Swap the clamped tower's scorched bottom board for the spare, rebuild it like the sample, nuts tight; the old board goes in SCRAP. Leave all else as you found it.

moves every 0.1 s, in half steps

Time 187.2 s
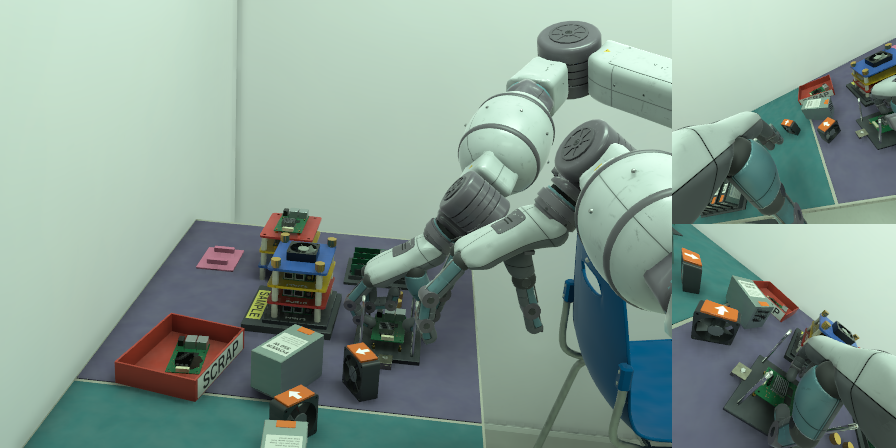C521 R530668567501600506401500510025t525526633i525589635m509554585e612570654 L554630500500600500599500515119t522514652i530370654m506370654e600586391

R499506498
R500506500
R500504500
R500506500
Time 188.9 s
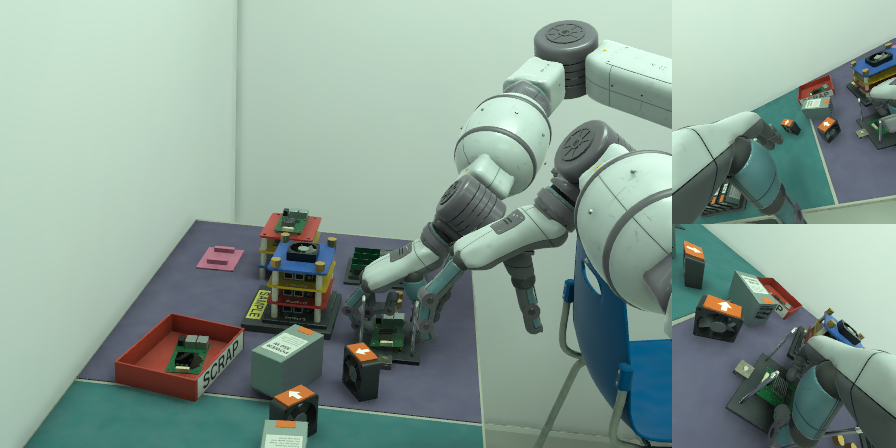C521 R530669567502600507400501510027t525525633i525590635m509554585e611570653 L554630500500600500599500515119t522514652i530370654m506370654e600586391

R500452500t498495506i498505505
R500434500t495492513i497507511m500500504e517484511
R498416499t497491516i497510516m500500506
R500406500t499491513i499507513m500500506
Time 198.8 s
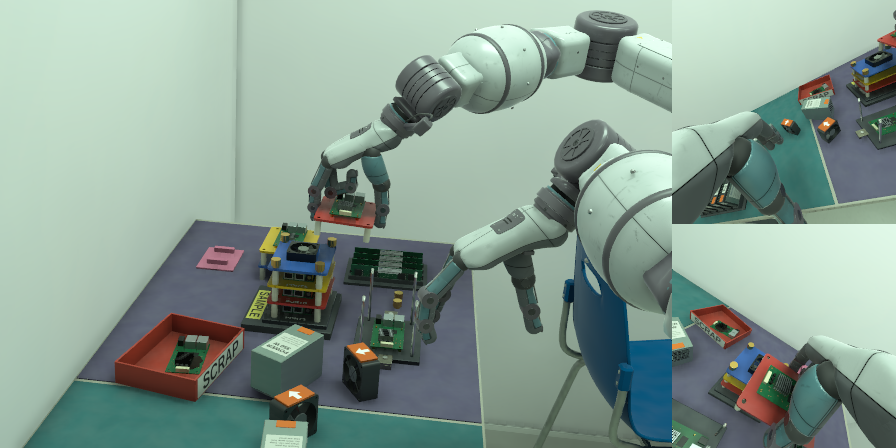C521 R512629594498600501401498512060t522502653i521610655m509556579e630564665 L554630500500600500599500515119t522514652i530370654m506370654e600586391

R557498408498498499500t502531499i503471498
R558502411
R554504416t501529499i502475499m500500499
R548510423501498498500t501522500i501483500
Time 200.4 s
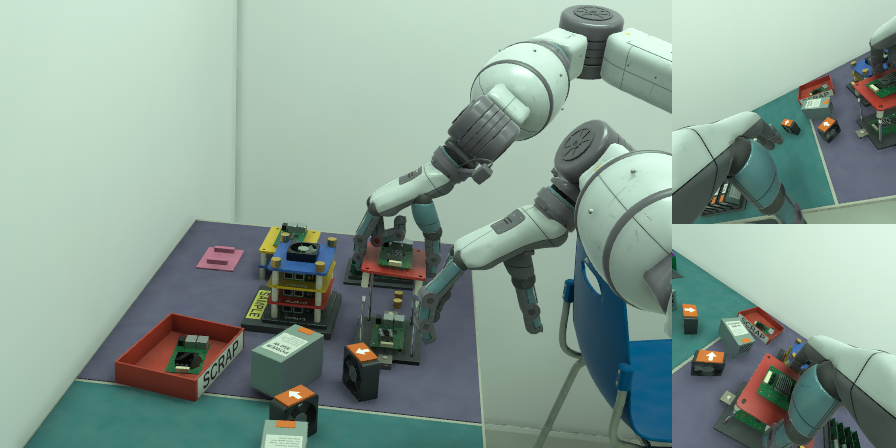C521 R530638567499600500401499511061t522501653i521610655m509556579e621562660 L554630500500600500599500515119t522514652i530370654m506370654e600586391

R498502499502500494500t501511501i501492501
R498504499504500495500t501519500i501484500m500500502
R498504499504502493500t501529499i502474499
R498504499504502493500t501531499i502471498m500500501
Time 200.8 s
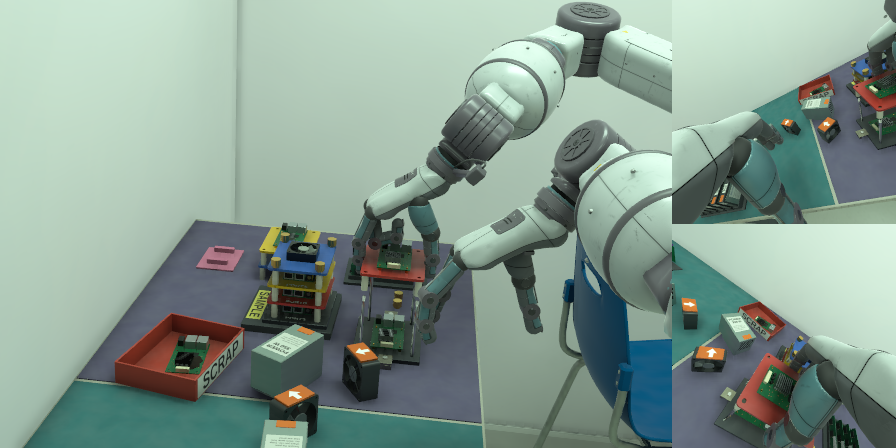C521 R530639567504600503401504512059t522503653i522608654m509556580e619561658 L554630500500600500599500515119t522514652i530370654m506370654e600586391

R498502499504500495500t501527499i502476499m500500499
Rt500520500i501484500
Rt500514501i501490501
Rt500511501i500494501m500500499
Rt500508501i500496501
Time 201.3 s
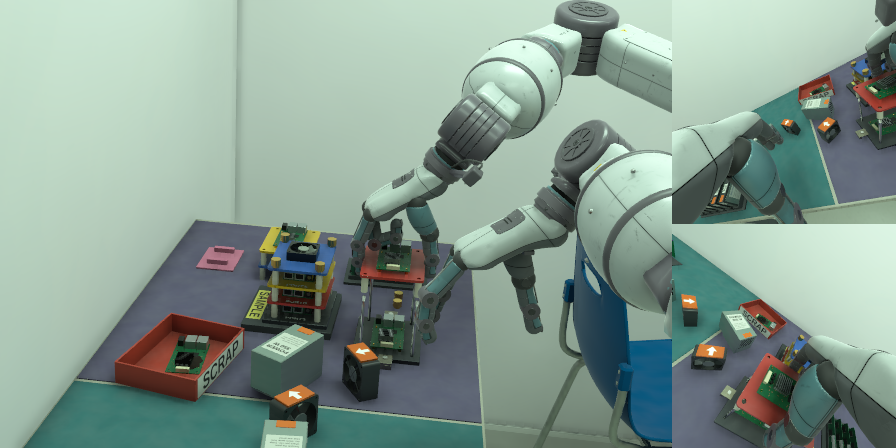C521 R530639567506600504401505511060t522502653i522610654m509556579e617560657 L554630500500600500599500515119t522514652i530370654m506370654e600586391

Rt500508501
Rt501513501i501489501m500500501
Rt501521500i502481500m500500502
Rt501531499i502471499
Rm500501500
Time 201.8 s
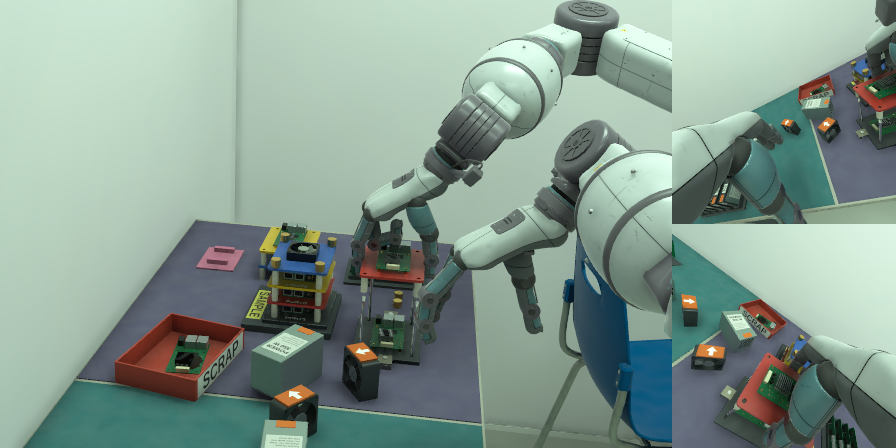C521 R530639567506600504401505511059t522503653i522609654m509556580e617560657 L554630500500600500599500515119t522514652i530370654m506370654e600586391

Rt501526499i502477499m500500499
R500500500t500518500i501485500m500500498
R500502500502500499500t500514501i501489501
R500504500505500497500t500510501i500493501
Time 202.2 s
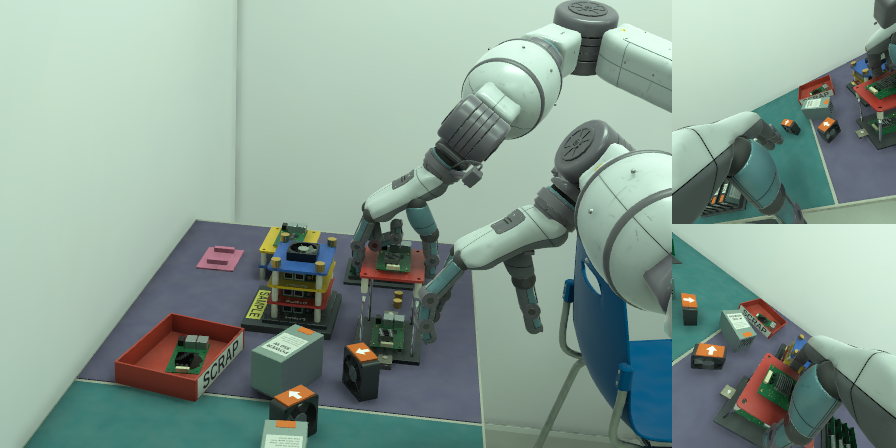C521 R530639567506600505401506511060t522502653i521609654m509556578e617560656 L554630500500600500599500515119t522514652i530370654m506370654e600586391

R500504500t500508501i500495501
R500506500t500509501
R500506500t501515501i501488501m500500502
R500506500t501523500i502479500
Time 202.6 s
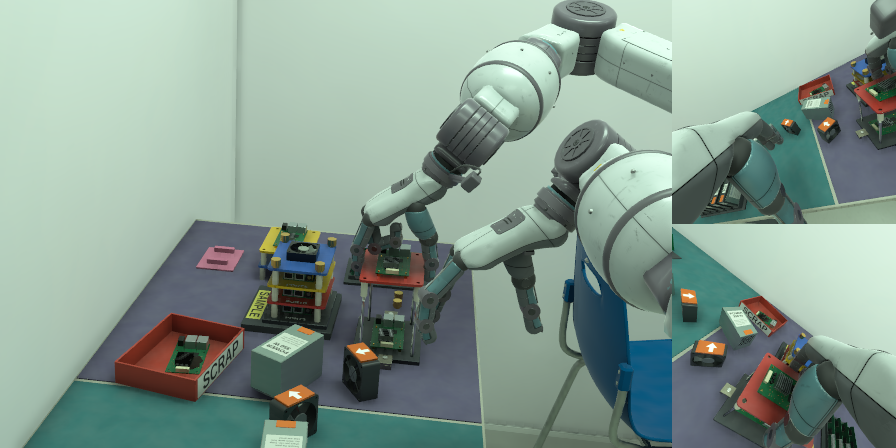C521 R530641567507600506401506511060t522502653i521610655m509556579e616559656 L554630500500600500599500515119t522514652i530370654m506370654e600586391

R501506498t501531499i502471499m500500501
R501506498
R500506500t501527499i502475499m500500499
R500504500t501522500i502480500
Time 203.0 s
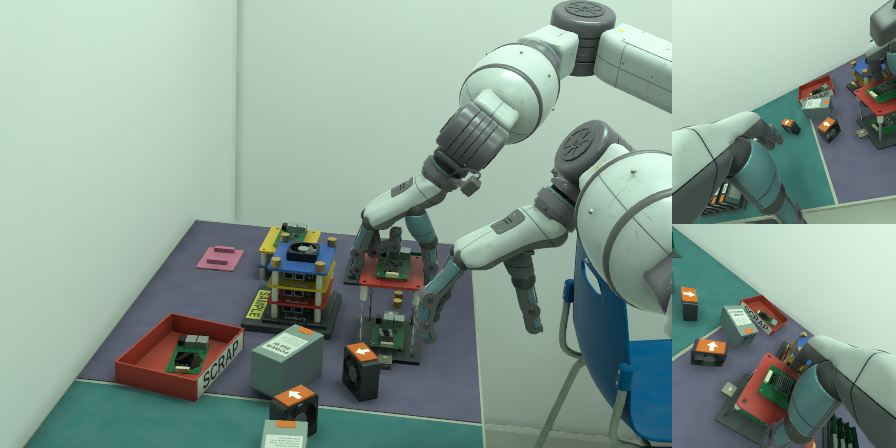C521 R530642567507600506401506511059t522503653i521609654m509556580e616560655 L554630500500600500599500515119t522514652i530370654m506370654e600586391

R500502500t500518500i501485500
Rt500514501i500490501m500500499
Rt500510501i500493501
Rt500508501i500495501
R500504500t500512501i501491501m500500501
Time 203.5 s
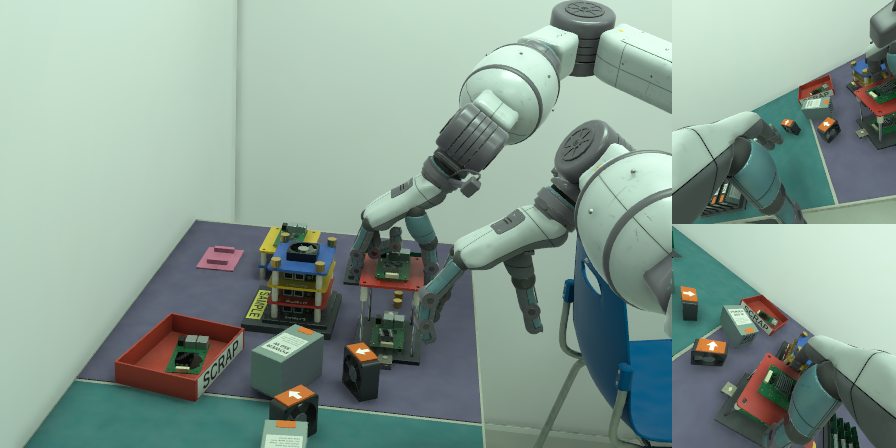C521 R530643567507600506401506511061t522502653i521610655m509556578e616560655 L554630500500600500599500515119t522514652i530370654m506370654e600586391

R500518500t501520500i502483500m500500502
R500534500t501530499i503472499
R500546500t501530499i502472499
R500552500t501526499i502476499m500500499e490520497
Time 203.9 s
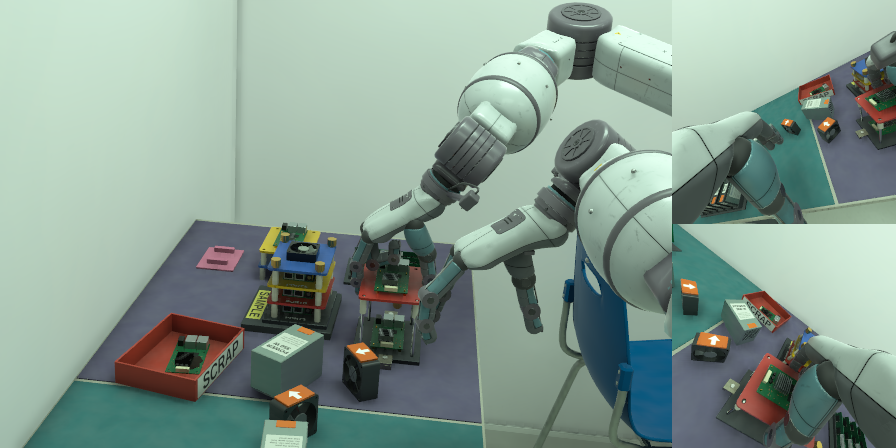C521 R530649567507600506401506511059t522503653i522609654m509556580e614561655 L554630500500600500599500515119t522514652i530370654m506370654e600586391

R499554502t501519500i501483500e490522497
R499554502t500514501i500489501e490522497
R500548500t500510501i500494501m500500499
R500542500t500508501i500496501
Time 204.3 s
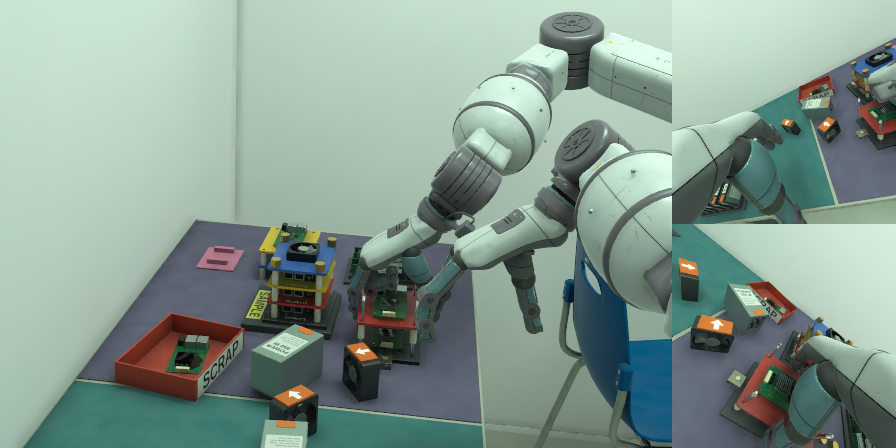C521 R530660567507600506401506511061t522502653i521609654m509556579e612566654 L554630500500600500599500515119t522514652i530370654m506370654e600586391

R500532500t500510501i500494501
R500520500t501515501i501488501m500500501
Rt501524500i502479500m500500502
R500502500t501532499i502471498m500500501
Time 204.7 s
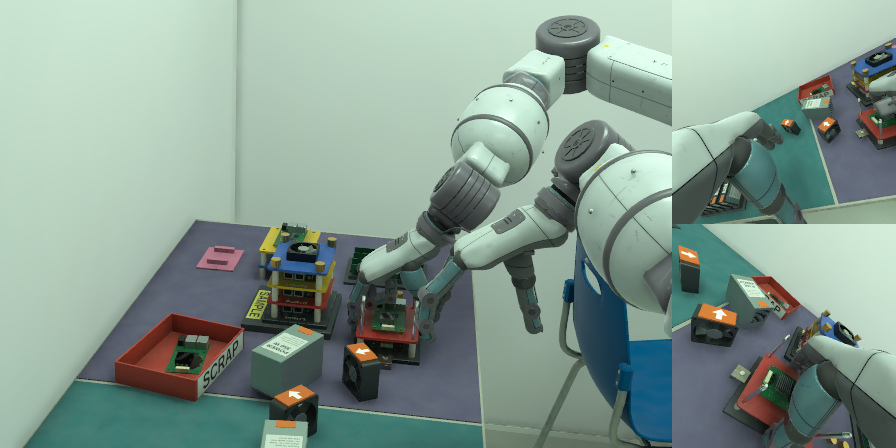C521 R530665567507600506401506511060t522502653i522609655m509556579e611567653 L554630500500600500599500515119t522514652i530370654m506370654e600586391

hold
Rt501528499i502476499m500500499
Rt500517500i501486500
Rt500504500i500497500m500500501
Rt500499500i500500501m500500501
Ri500501500
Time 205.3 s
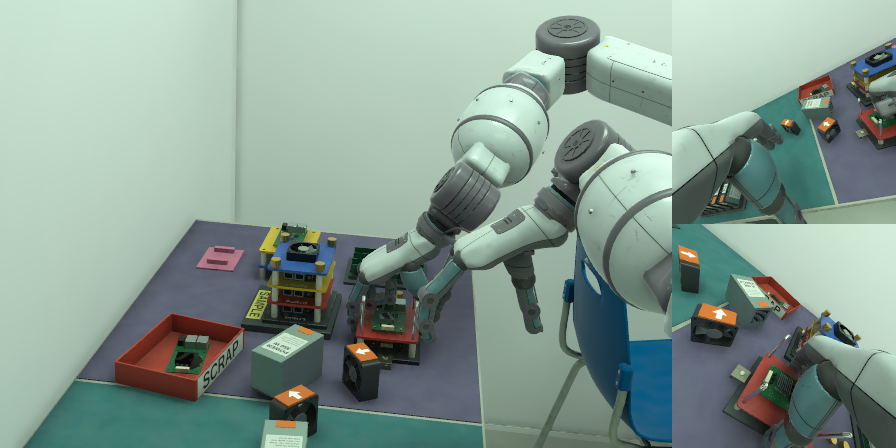C521 R530665567507600506401506511062t522501653i521610654m509556580e611567653 L554630500500600500599500515119t522514652i530370654m506370654e600586391

Rt500500501
Rt500500501i501500500
R500494500t500498500i500503500
R500478500t500494500i500510500m500499505
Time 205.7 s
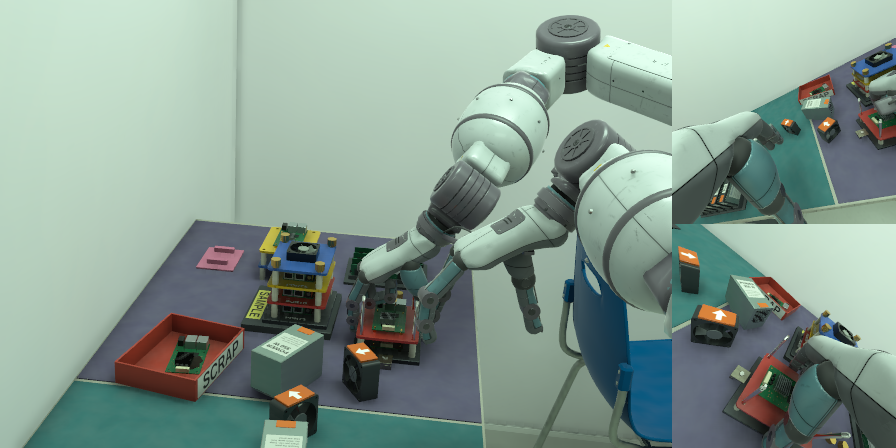C521 R530664567507600506401506511066t522498653i522613654m509556580e611567653 L554630500500600500599500515119t522514652i530370654m506370654e600586391

R500460500t500490499i500514500m500499508
R500440500t500489498i500512499m500499509
R500422500i500508498m500500507e518478510
R500412500t500497499i500504499e520474510
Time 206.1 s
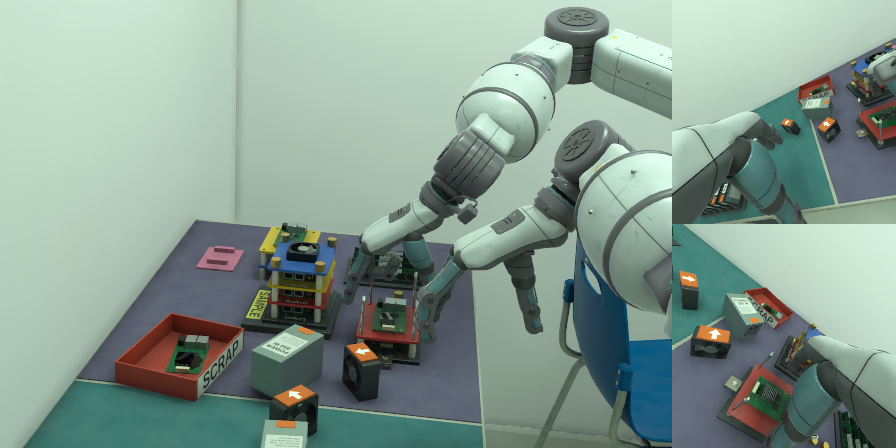C521 R530650567507600506401506511084t521486652i521628653m509554591e614563655 L554630500500600500599500515119t522514652i530370654m506370654e600586391

R499410502m500500503e519472508
R493420508e517478507
R485436523
R470452545500500500500
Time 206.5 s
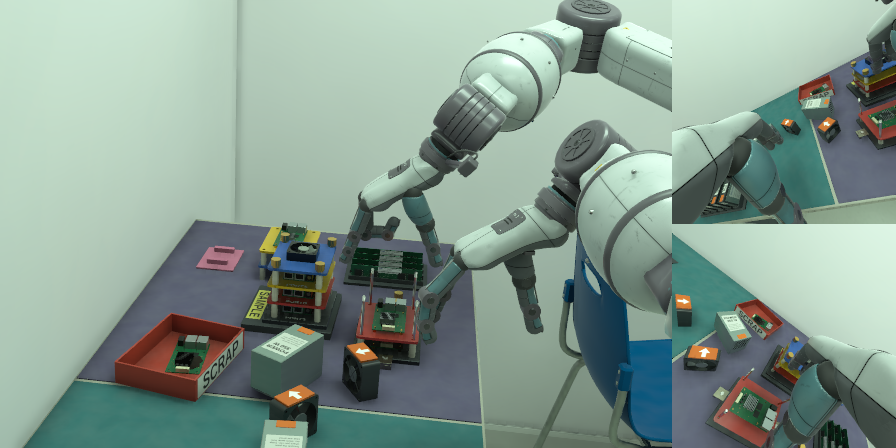C521 R528634570506600506401506511085t521486652i522630653m509554593e618559657 L554630499500600500599500515119t522514652i530370654m506370654e600586391

R457468567498500501500
R448486583
R444494590497502503500
R444498590498502506500e525520520
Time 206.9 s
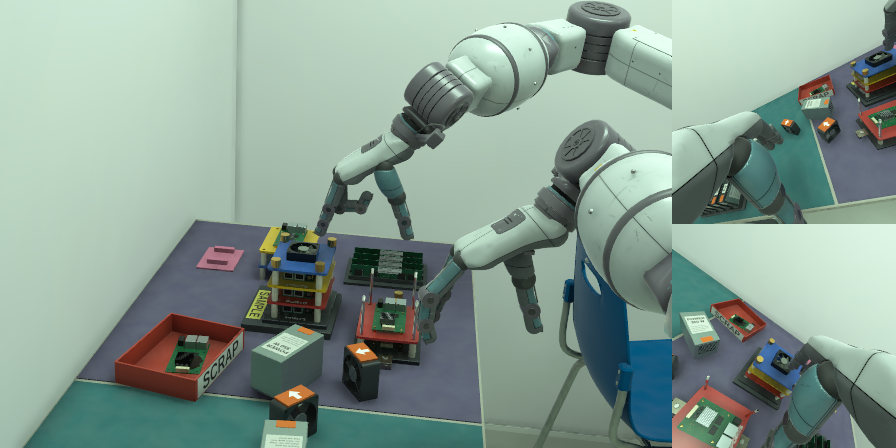C521 R516631588505600504401505512085t521486652i522630653m509554593e624560661 L554630500500600500599500515119t522514652i530370654m506370654e600586391

R444500590498502506500e520522516
R444502590e515520513
R443502592499500504500
R443502592498500506500
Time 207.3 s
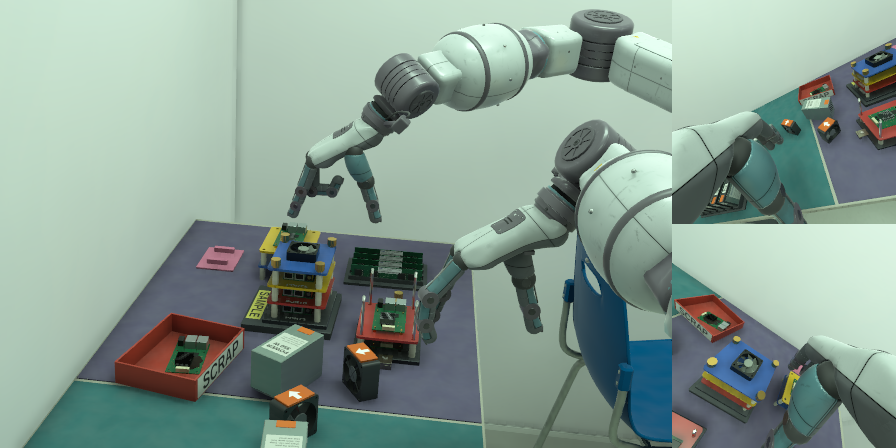C521 R506631605503600503401503512085t521486652i522630653m509554593e627564664 L554630500500600500599500515119t522514652i530370654m506370654e600586390

R442500589496502505500
R442502589496502505500
R445508586
R452520577499500504500
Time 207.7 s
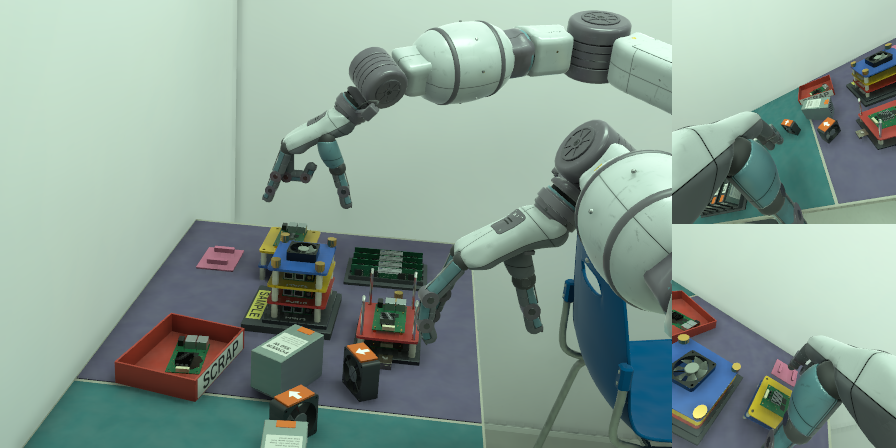C521 R492632626501600500401501513085t521486652i522630653m509554593e626565663 L554630500500600500599500515119t522514652i530370654m506370654e600586391

R461534561
R475546541501502504500e489520497
R487552521
R496546507
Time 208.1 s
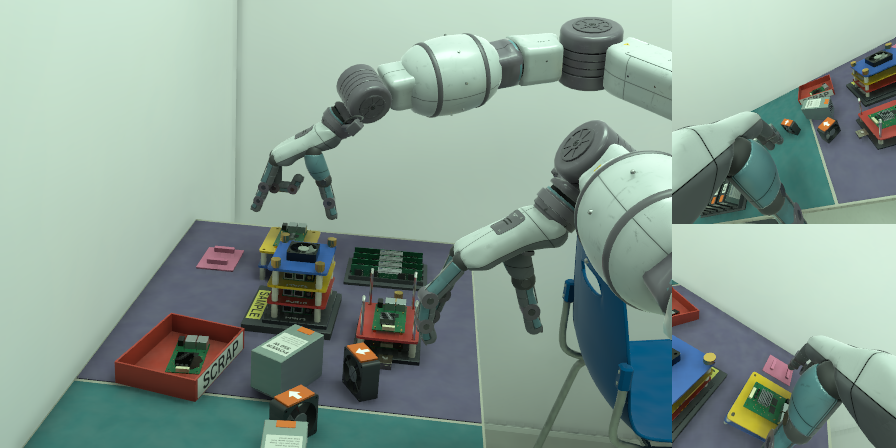C521 R487641634499600500401499513085t521486652i522630653m509554593e623568662 L554630500500600500599500515119t522514652i530370654m506370654e600586391

R498532499
R501520498
hold
R500504500
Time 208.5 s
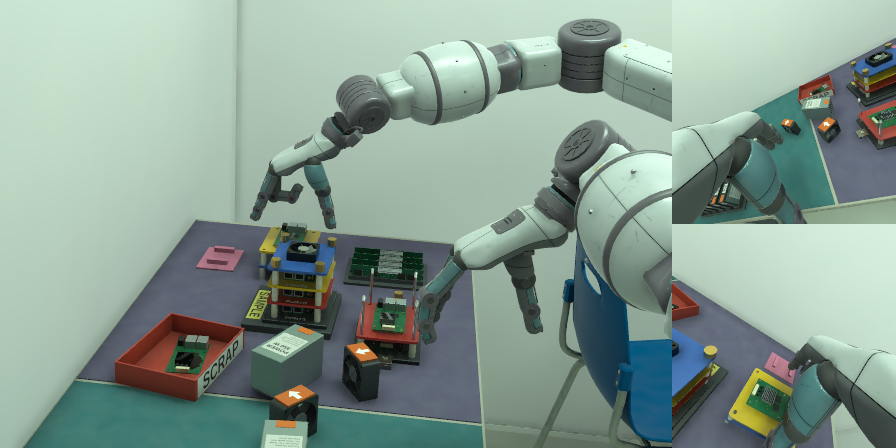C521 R487645634498600500401498513085t521486652i522630653m509554593e623569662 L554630500500600500599500515119t522514652i530370654m506370654e600586391

hold
hold
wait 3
R500502500
R498514499500498500500
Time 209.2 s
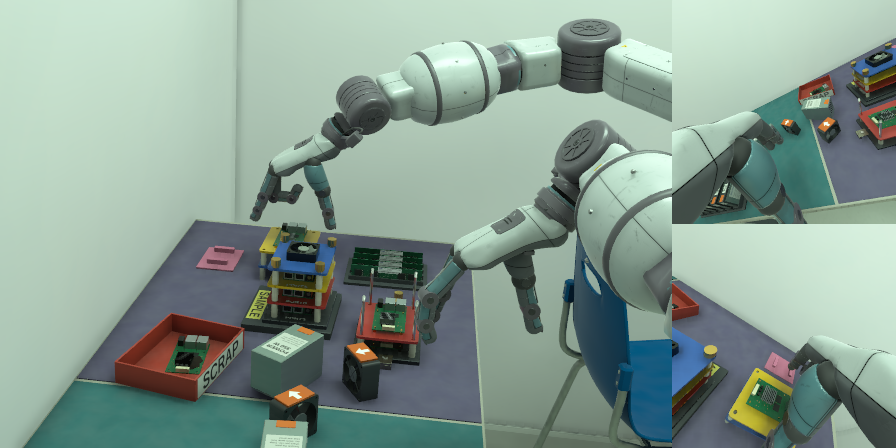C521 R487646634498600500401498513085t521486652i522630653m509554593e623569662 L554630500500600500599500515119t522514652i530370654m506370654e600586391

R498528501500496500500
R498542501
R499548502
R499542502
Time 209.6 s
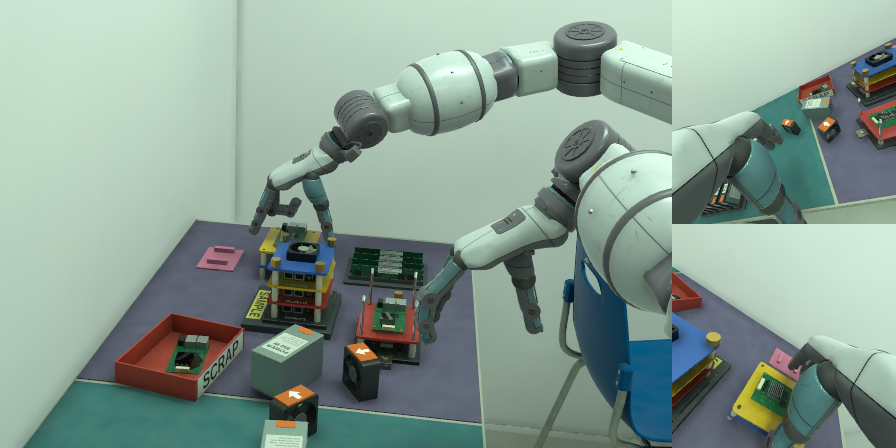C521 R486654634499600500401499512085t521486652i522630653m509554593e621570661 L554630500500600500599500515119t522514652i530370654m506370654e600586391

R500530500
R502518501
R502510501
hold
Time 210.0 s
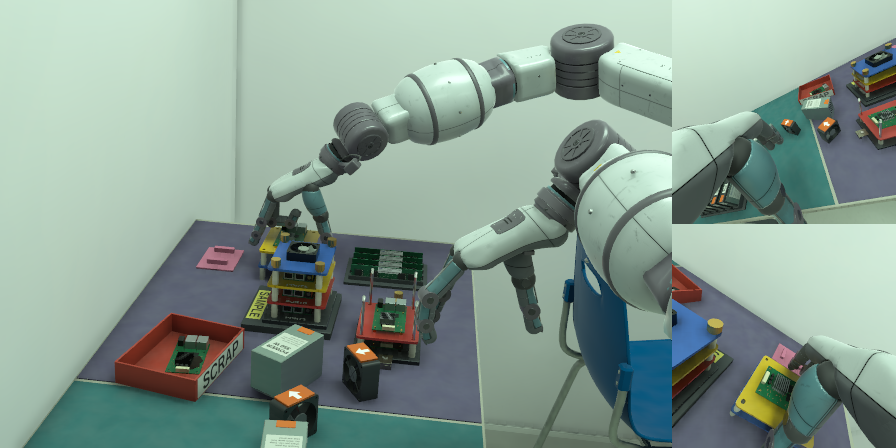C521 R486658634498600500401498512085t521486652i522630653m509554593e620571660 L554630500500600500599500515119t522514652i530370654m506370654e600586391

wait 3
Rt500505501i500499500
Rt500510502i500496502
Rt500512502i500493502
Rt500512501i500491502
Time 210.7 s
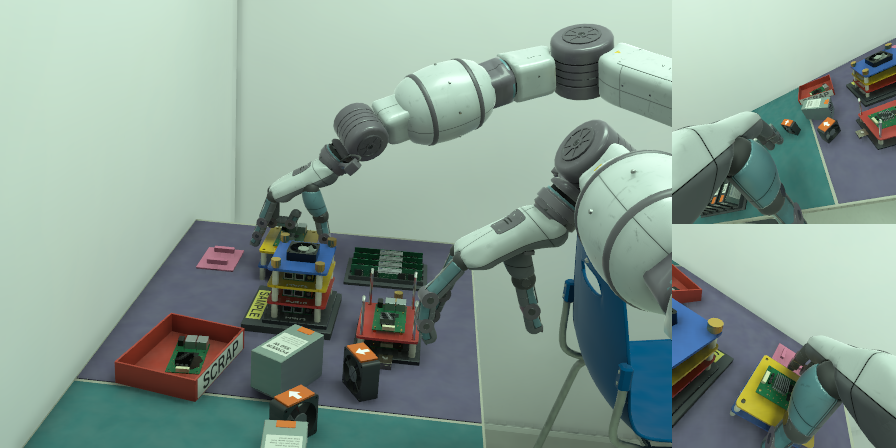C521 R486658634498600500401498512074t522495653i522626654m509554593e620571661 L554630500500600500599500515119t522514652i530370654m506370654e600586391

Rt500511500i500490501
Rt500499500i500501500
Rt500505501i500499500m500500498
R500502500t500509501i500497500m500500496
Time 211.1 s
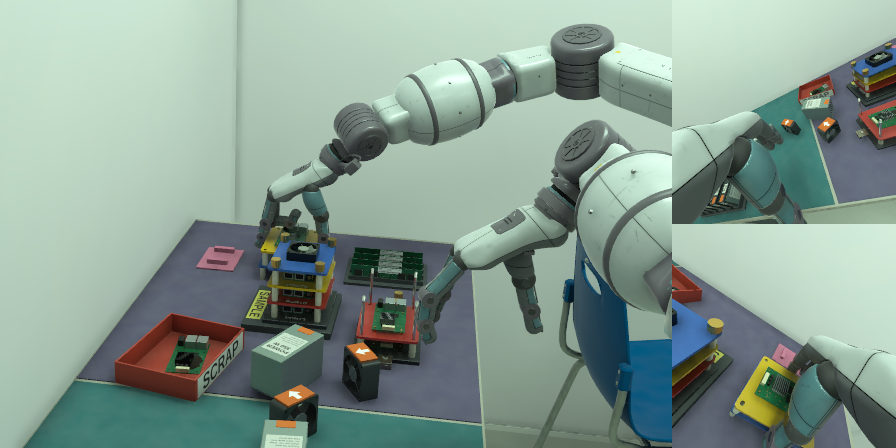C521 R486658634498600500401498512068t522498653i522618656m509554592e620571661 L554630500500600500599500515119t522514652i530370654m506370654e600586391

Rt500511501i500494500
Rt500511501i500494500m500500496
Rt500512501i500494500m500500497
Rt500513501i500493500m500500497
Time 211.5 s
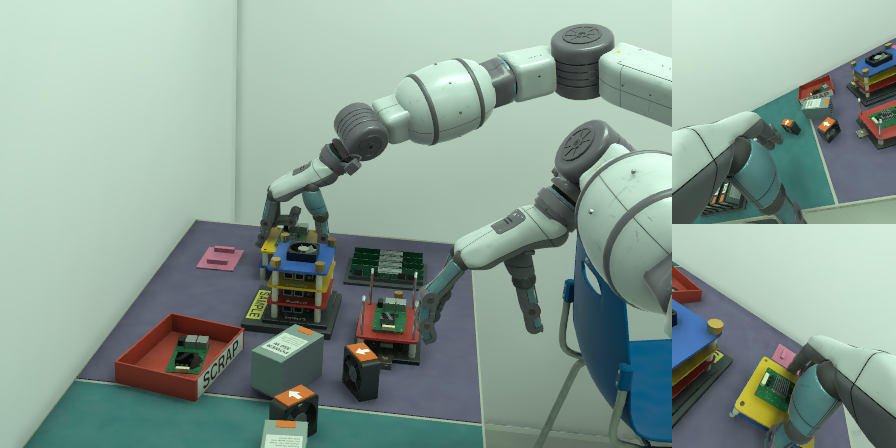C521 R486658634498600500401498512066t521499653i521616656m509554588e620571661 L554630500500600500599500515119t522514652i530370654m506370654e600586391

Rt500514501i500493500
Rt501515501i501492500m500500498
Rt501516502i501491501
Rt501516501i501490500
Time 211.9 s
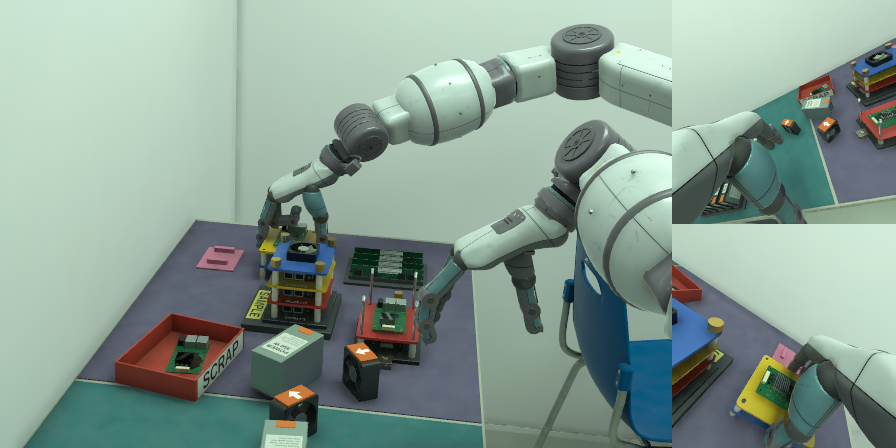C521 R486659634498600500401498512061t522503654i522616656m509554585e620572661 L554630500500600500599500515119t522514652i530370654m506370654e600586391

Rt500515501i500487501m500500499
hold
Rt500516500i500484501m500500498
hold
Rt501518500i501482501
R500496500t501520500m500501499
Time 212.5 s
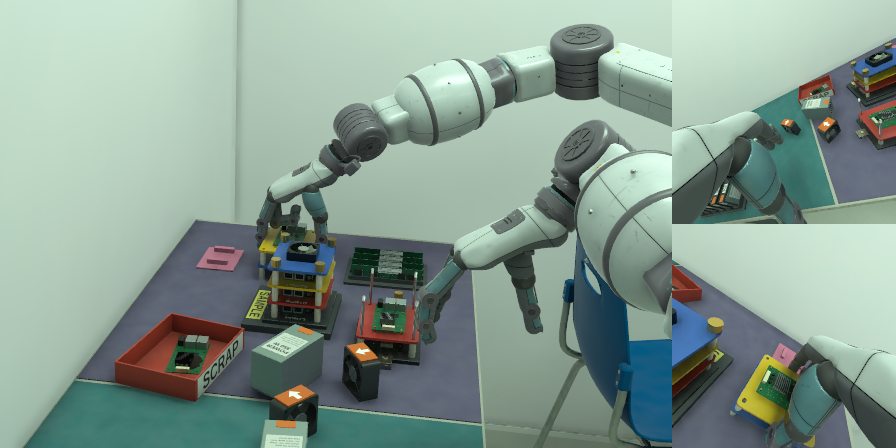C521 R486659634498600500401498512060t521504654i521614656m509554583e620572660 L554630500500600500599500515119t522514652i530370654m506370654e600586391

R500490500t501521500i501482501
R500480500t501522500i502481501m500501499
R500472500t501522500i502479501m500500499
R500466500t501523500i502478501
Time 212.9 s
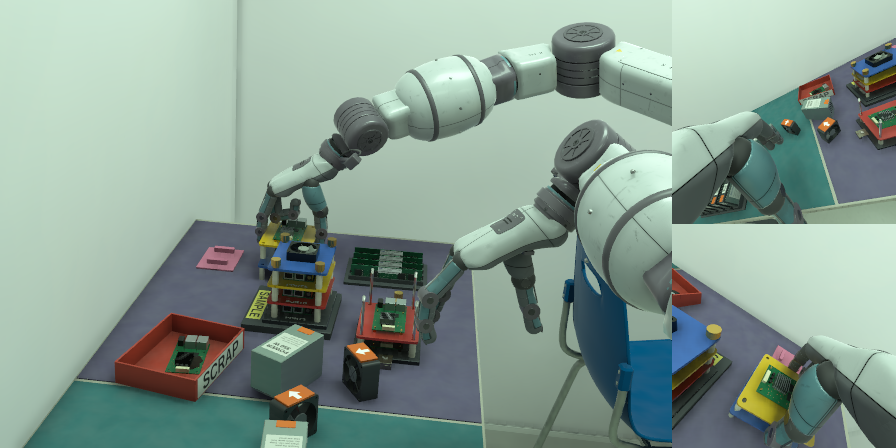C521 R486655634498600500401498512060t522504654i522614655m509555581e621570661 L554630500500600500599500515119t522514652i530370654m506370654e600586391

R500464500t501524500i501477501m500500499e505496504
R500472500t501526500m500500498e505500504
Rt501527499i501475501
hold
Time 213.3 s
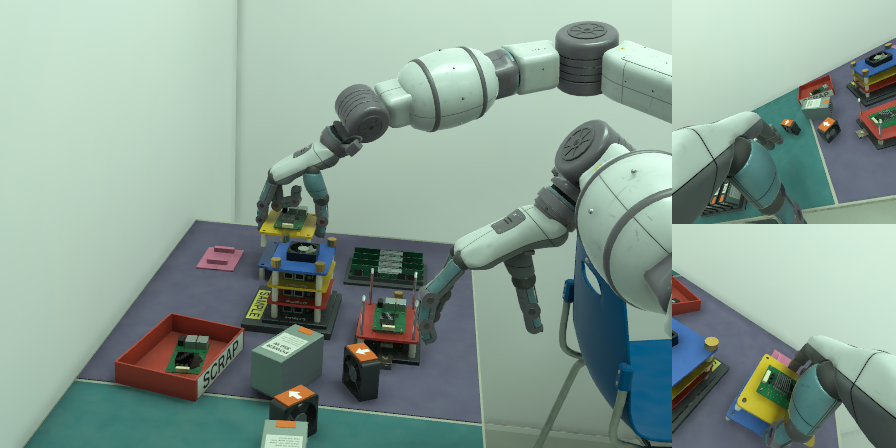C521 R486650634498600500401498512059t522505654i522614655m509555579e622570661 L554630500500600500599500515119t522514652i530370654m506370654e600586391

hold
R499472498
R501444498
R501424496
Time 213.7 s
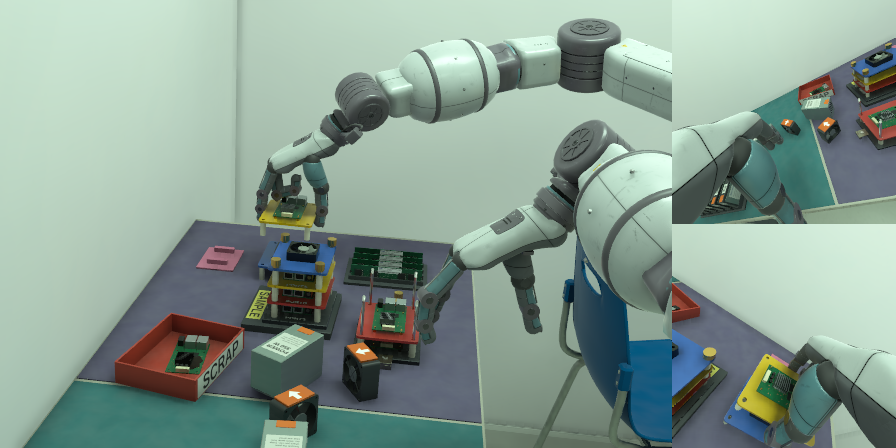C521 R486644634498600500401498512059t522505654i522614655m509555579e623568662 L554630500500600500599500515119t522514652i530370654m506370654e600586391

R507426492
R516436474
R528452454
R542468435e518496510
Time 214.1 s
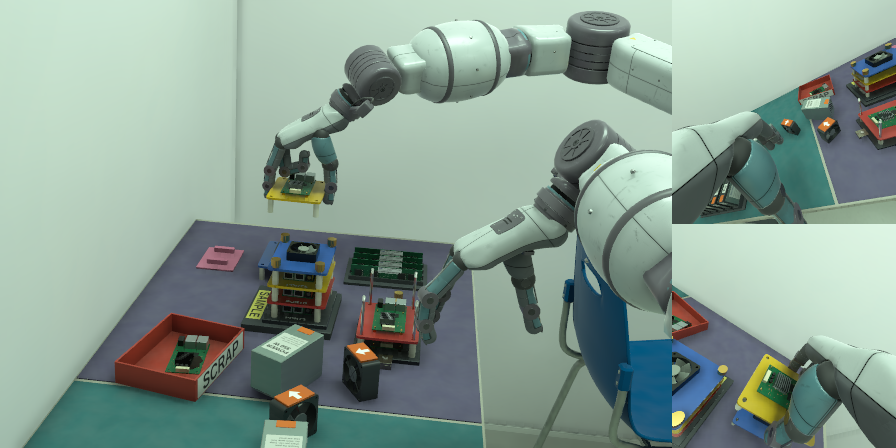C521 R491630627498600500401498512059t522505654i522614655m509555579e626565663 L554630500500600500599500515119t522514652i530370654m506370654e600586391

R553482420e521504513
R557492413
R558496411
R560502411
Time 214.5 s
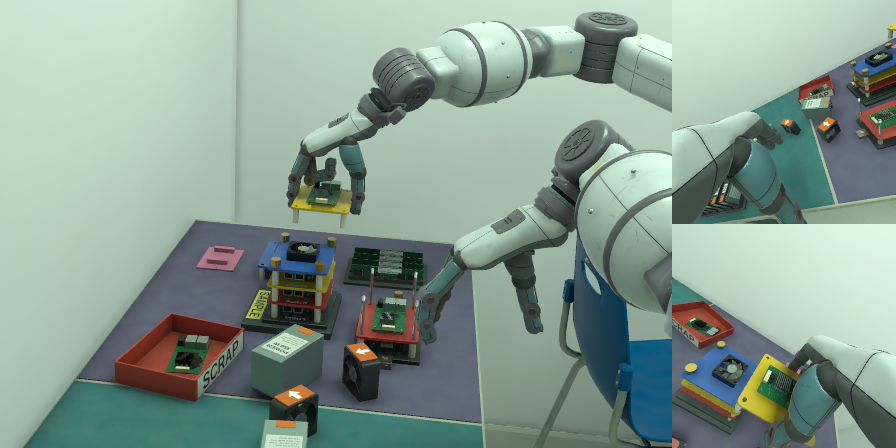C521 R503629608498600501401498512059t522505654i522614655m509555579e630565665 L554630500500600500599500515119t522514652i530370654m506370654e600586391

R558500411499498498500
R556500410
R558498411e493496496
R558498411e486498492
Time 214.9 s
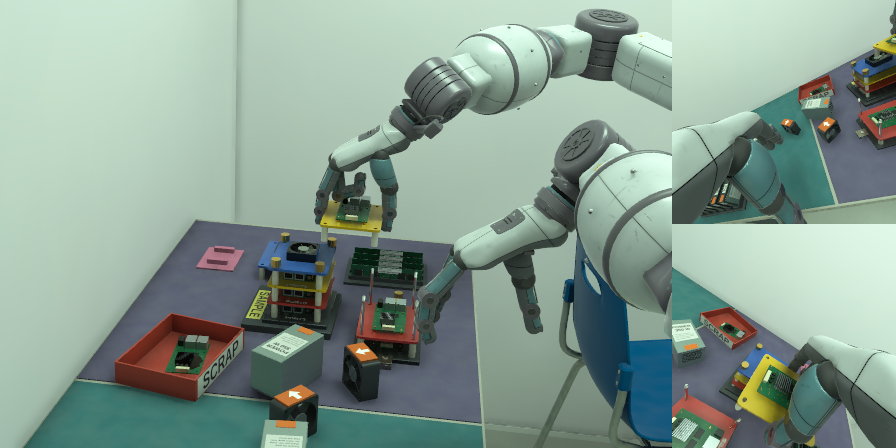C521 R516628589498600500401498511059t522505654i522614655m509555579e630564665 L554630500500600500599500515119t522514652i530370654m506370654e600586391

R558502411
R554504416
R551510421
R542518437
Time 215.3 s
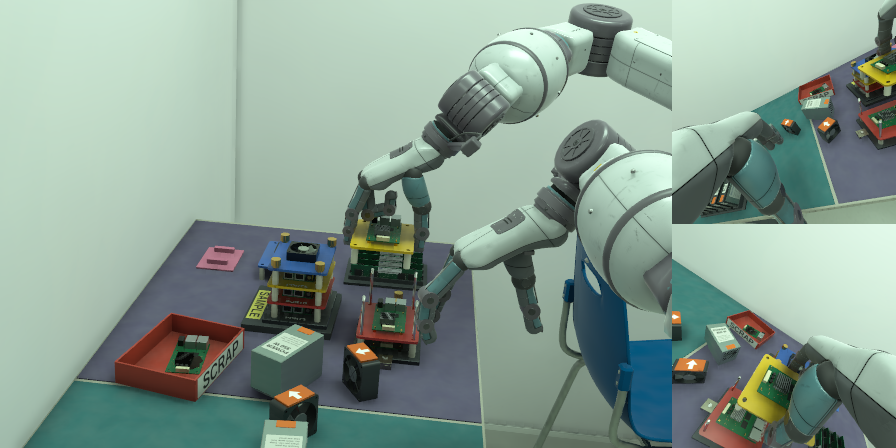C521 R526630574498600500401498511059t522505654i522614655m509555579e625561662 L554630500500600500599500515119t522514652i530370654m506370654e600586391

R531528451
R519532472
R510532488
R503522497
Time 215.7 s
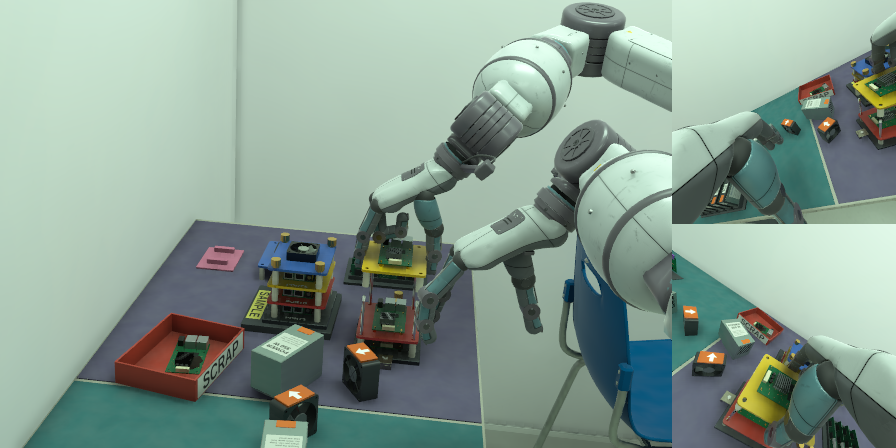C521 R531637566499600500401499511059t522505654i522614655m509555579e621561660 L554630500500600500599500515119t522514652i530370654m506370654e600586391

R500510500
hold
hold
hold
R498504499503500497500
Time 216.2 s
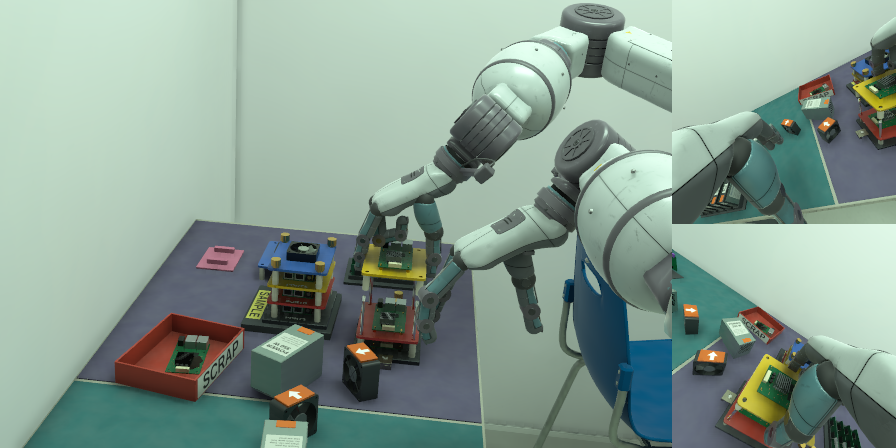C521 R531638566499600500401499511059t522505654i522614655m509555579e621561660 L554630500500600500599500515119t522514652i530370654m506370654e600586391

R496508501506502493500
R496510501
R498508499502500499500
R502508501e499508502
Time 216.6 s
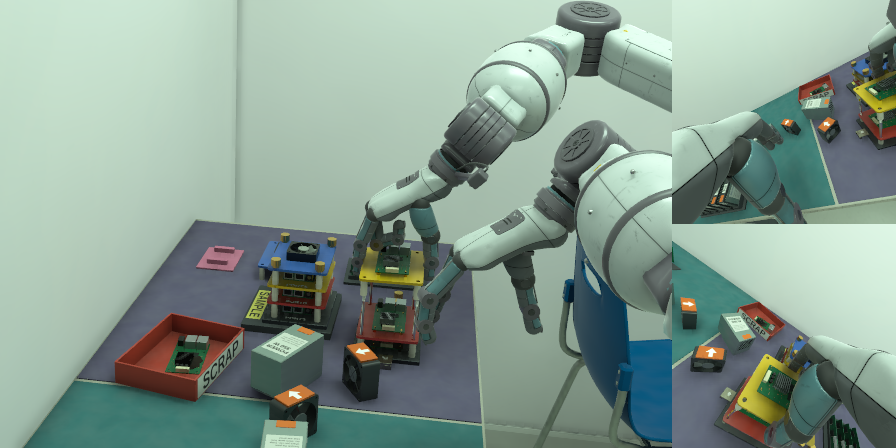C521 R530640567502600503401502512059t522505654i522614655m509555579e619560658 L554630500500600500599500515119t522514652i530370654m506370654e600586391

R502506501e499510502
R500506500t502526500m500501499
R498506499
R500506500
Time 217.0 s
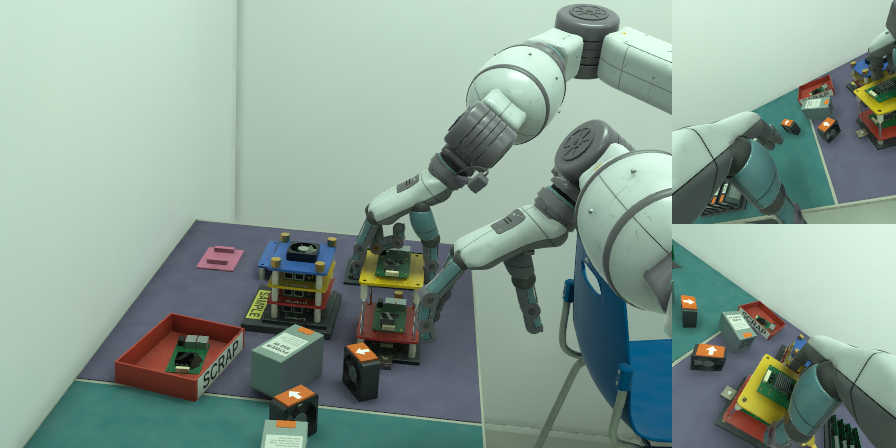C521 R530641567502600503401501512060t522505654i522614655m509556579e618562658 L554630500500600500599500515119t522514652i530370654m506370654e600586391

R502504501
R502502501
hold
hold
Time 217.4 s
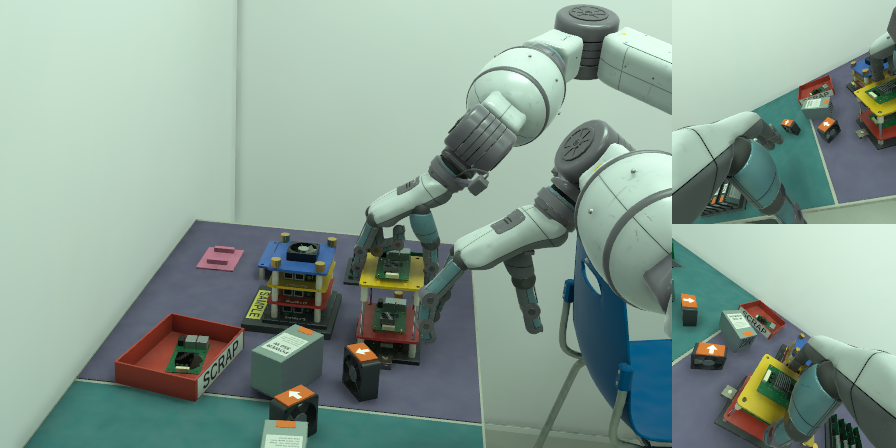C521 R531642567502600503401501512060t522505654i522614655m509556578e619562658 L554630500500600500599500515119t522514652i530370654m506370654e600586391

R500514500
R500530500
R500542500
R500546500
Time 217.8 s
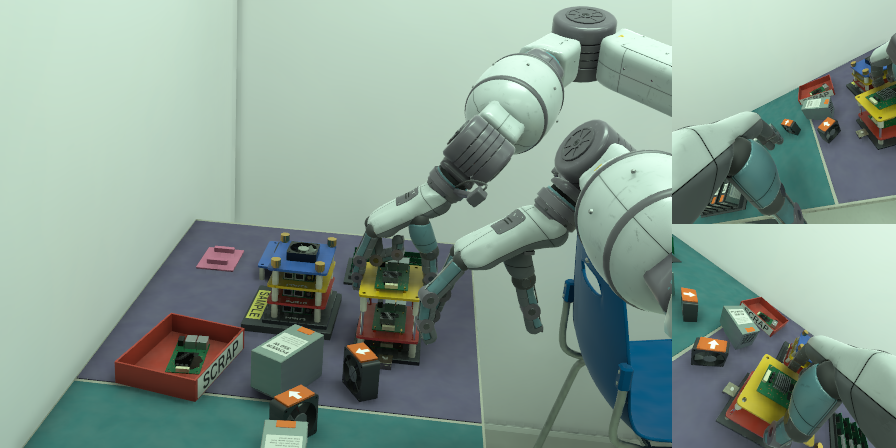C521 R531647567502600503401502512060t522505654i522614655m509556578e617563657 L554630500500600500599500515119t522514652i530370654m506370654e600586391

R500546500
R499540502
R499528502
R500520500
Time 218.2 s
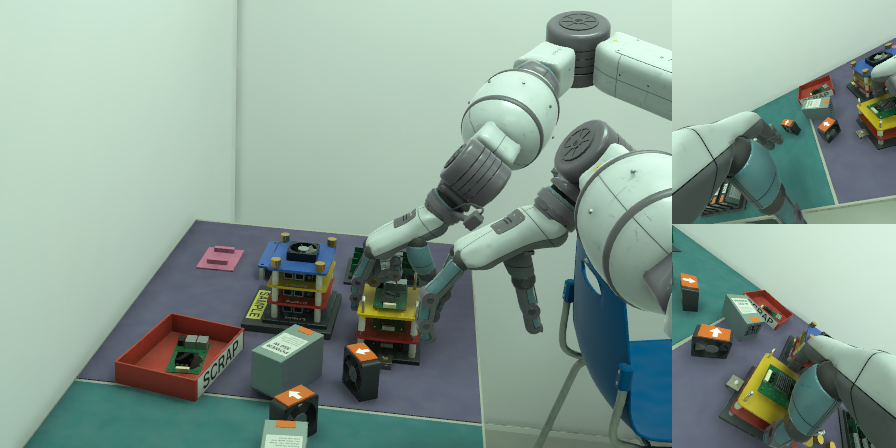C521 R530655567502600503401502511060t522505654i522614656m509556578e615565656 L554630500500600500599500515119t522514652i530370654m506370654e600586391

R500510500
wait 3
R500500500t501513500i501487501
R500498500t500501500i500499500
Rt500499500i500501500
hold
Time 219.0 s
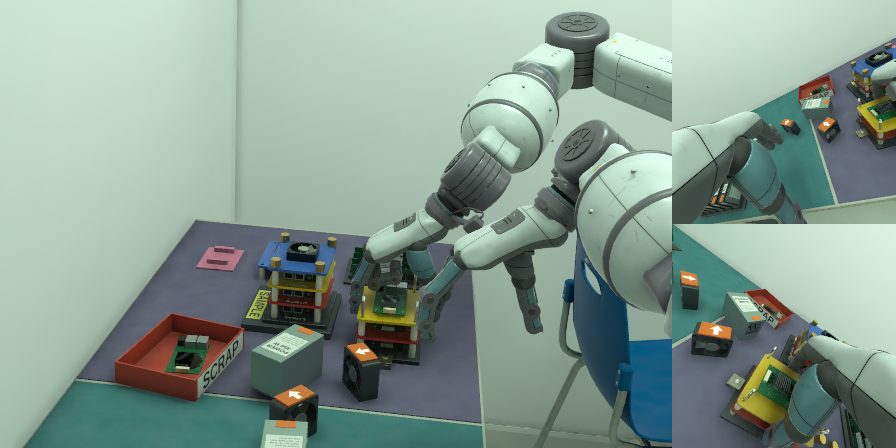C521 R530657567502600503401501512064t522502654i522616655m509556578e615566656 L554630500500600500599500515119t522514652i530370654m506370654e600586391

Rt500500501i500500501
R500494500i500500501
R500482500t500496500i500504500m500500501
R500464500t500489499i500509498m500499506e510496507
